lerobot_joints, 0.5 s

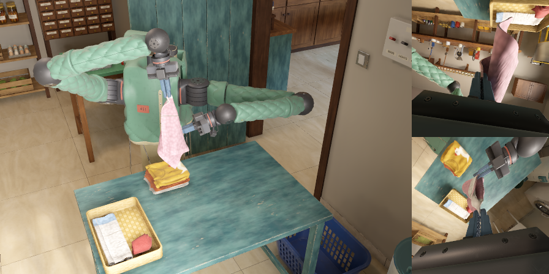R joints 124 15 -80 88 -60 99 -94, 633 149 576, 8 12 -99, 8 99 13, 4. L joints 90 78 -74 134 135 -33 -37, 571 185 369, 24 -93 -28, 97 24 3, 3. Torso joints 565. Base. Camera 2047 321 1282, -84 -2 -54, -1 100 -1
{"right_j1.pos": 124.3, "right_j2.pos": 14.6, "right_j3.pos": -80.3, "right_j4.pos": 88.3, "right_j5.pos": -60.0, "right_j6.pos": 99.2, "right_j7.pos": -94.2, "right_grip.pos": 4, "left_j1.pos": 90.0, "left_j2.pos": 78.0, "left_j3.pos": -73.7, "left_j4.pos": 134.0, "left_j5.pos": 135.1, "left_j6.pos": -33.3, "left_j7.pos": -37.0, "left_grip.pos": 3, "t1.pos": 564.6, "forward.pos": 0.0, "left.pos": 0.0, "turn_left.pos": 0.0}

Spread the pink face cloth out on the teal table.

{"right_j1.pos": 125.6, "right_j2.pos": 13.9, "right_j3.pos": -82.1, "right_j4.pos": 89.0, "right_j5.pos": -58.7, "right_j6.pos": 97.7, "right_j7.pos": -80.6, "right_grip.pos": 0, "left_j1.pos": 90.4, "left_j2.pos": 78.4, "left_j3.pos": -72.6, "left_j4.pos": 130.5, "left_j5.pos": 132.8, "left_j6.pos": -42.5, "left_j7.pos": -41.5, "left_grip.pos": 0, "t1.pos": 564.6, "forward.pos": 0.0, "left.pos": 0.0, "turn_left.pos": 0.0}
